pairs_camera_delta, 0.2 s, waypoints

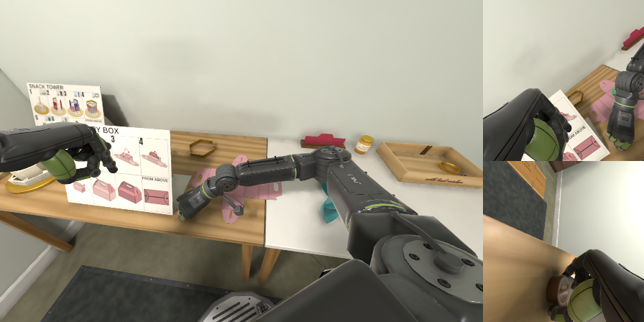R -187 176 584, -41 33 85, -70 49 -52, 30, tips 15 15 125, 15 77 126, 6 43 74, -10 40 66, -21 39 60. L -257 15 316, 9 53 85, -21 84 -50, 0, tips 21 -44 80, 18 -48 125, 6 -44 74, -10 -40 66, -22 -39 59. Base. Head -24 43. Camera 544, 0 -73 -68

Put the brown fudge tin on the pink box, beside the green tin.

R: position x=+0 y=+0 z=+0 grip=-16 thumb thumb_x=+1 thumb_y=+14 thumb_z=-3 index index_x=+2 index_y=-17 index_z=-4 middle middle_x=+0 middle_y=+0 middle_z=-2 ring ring_x=+0 ring_y=+0 ring_z=-2 little little_x=+0 little_y=+0 little_z=-2 | L: position x=+0 y=+0 z=+0 rotation rx=+0.0 ry=+0.0 rz=+0.1 thumb thumb_x=+0 thumb_y=+0 thumb_z=+0 index index_x=+0 index_y=+0 index_z=+0 middle middle_x=+0 middle_y=+1 middle_z=+0 ring ring_x=+0 ring_y=+0 ring_z=+1 little little_x=+0 little_y=+0 little_z=+0 | base forward=+0 left=+0 turn_left=+0.0
